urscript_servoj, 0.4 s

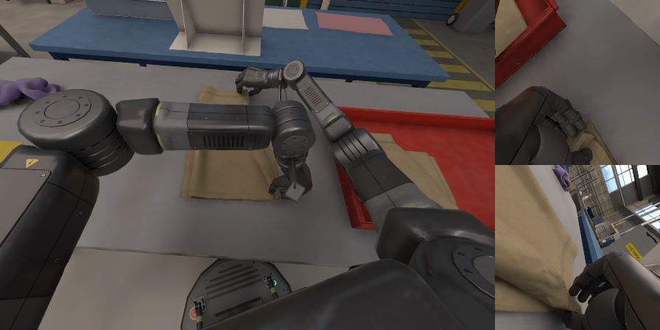R joints 67 29 -38 54 94 -49 -81, 743 -217 24, 56 16 -82, 32 86 39, 19, tips 15 30 125, 21 64 125, 4 63 125, -13 63 122, -27 65 109. L joints 99 -12 -92 92 92 -73 -7, 298 -181 28, 13 35 -93, 32 87 37, 21, tips 14 -27 124, 21 -63 125, 4 -64 125, -12 -64 122, -28 -66 109. Torso joints 191. Base. Head -17 49. Camera 142 -26 460, 51 -19 -84, -29 -96 4
servoj([1.1699, 0.5120, -0.6687, 0.9342, 1.6460, -0.8494, -1.4158]) # right
rq_move(206) # right
set_thumb([0.015, 0.030, 0.125]) # right
set_index([0.021, 0.064, 0.125]) # right
set_middle([0.004, 0.063, 0.125]) # right
set_ring([-0.013, 0.063, 0.122]) # right
set_little([-0.027, 0.065, 0.109]) # right
servoj([1.7233, -0.2069, -1.6141, 1.6020, 1.5991, -1.2663, -0.1199]) # left
rq_move(199) # left
set_thumb([0.014, -0.027, 0.124]) # left
set_index([0.021, -0.063, 0.125]) # left
set_middle([0.004, -0.064, 0.125]) # left
set_ring([-0.012, -0.064, 0.122]) # left
set_little([-0.028, -0.066, 0.109]) # left
set_torso([0.191])
set_base([0.000, 0.000, 0.0000])
set_head([-0.2999, 0.8487])

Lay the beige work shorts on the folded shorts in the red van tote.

servoj([1.1670, 0.5260, -0.6632, 0.9451, 1.6496, -0.8579, -1.4141]) # right
rq_move(178) # right
set_thumb([0.015, 0.024, 0.125]) # right
set_index([0.021, 0.069, 0.125]) # right
set_middle([0.004, 0.069, 0.125]) # right
set_ring([-0.013, 0.070, 0.122]) # right
set_little([-0.027, 0.071, 0.109]) # right
servoj([1.7248, -0.2289, -1.6098, 1.5828, 1.6006, -1.2700, -0.1168]) # left
rq_move(173) # left
set_thumb([0.015, -0.023, 0.124]) # left
set_index([0.021, -0.070, 0.125]) # left
set_middle([0.004, -0.070, 0.125]) # left
set_ring([-0.012, -0.071, 0.122]) # left
set_little([-0.027, -0.073, 0.109]) # left
set_base([0.000, 0.000, -0.0001])
set_head([-0.3016, 0.8487])
